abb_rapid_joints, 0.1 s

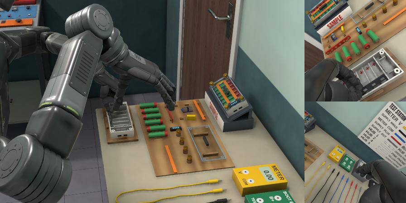R joints 126 56 -76 114 -91 99 -123, 434 -228 358, 0 0 -100, 100 0 0, 96, tips 15 -12 123, 21 106 124, 4 106 125, -13 107 122, -28 104 102. L joints 56 66 -52 134 56 -83 61, 397 235 62, -16 -7 -99, -99 1 16, 0, tips 15 -42 124, 23 -53 125, 7 -53 125, -10 -42 56, -22 -42 51. Torso joints 218. Base. Camera 300 -1028 856, 16 84 -52, 98 -19 0
T_ROB_R: MoveAbsJ [126.0,56.2,-76.0,114.1,-90.8,98.6,-122.7], vmax, fine, tool0;
T_ROB_R: g_MoveTo 96.0;
T_ROB_R: Set_thumb [15.0,-12.0,123.1];
T_ROB_R: Set_index [21.1,105.6,124.2];
T_ROB_R: Set_middle [4.0,106.2,125.3];
T_ROB_R: Set_ring [-12.5,106.7,121.6];
T_ROB_R: Set_little [-28.1,104.4,102.2];
T_ROB_L: MoveAbsJ [55.7,66.2,-52.4,133.6,55.6,-82.9,61.3], vmax, fine, tool0;
T_ROB_L: g_MoveTo 0.0;
T_ROB_L: Set_thumb [15.0,-41.9,123.5];
T_ROB_L: Set_index [23.1,-52.8,125.4];
T_ROB_L: Set_middle [6.7,-52.6,125.1];
T_ROB_L: Set_ring [-9.7,-42.2,56.1];
T_ROB_L: Set_little [-21.9,-41.7,50.8];
Set_torso [217.6];
Set_base [0.0,0.0,0.0];

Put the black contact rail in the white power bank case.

T_ROB_R: Set_thumb [14.9,-11.9,123.1];
T_ROB_L: MoveAbsJ [54.1,67.7,-52.4,134.9,53.0,-79.9,61.8], vmax, fine, tool0;
T_ROB_L: Set_thumb [20.4,-79.7,100.7];
T_ROB_L: Set_index [18.5,-31.6,114.4];
T_ROB_L: Set_middle [3.9,-33.3,113.0];
T_ROB_L: Set_ring [-9.8,-42.4,56.0];
T_ROB_L: Set_little [-21.2,-40.9,51.3];
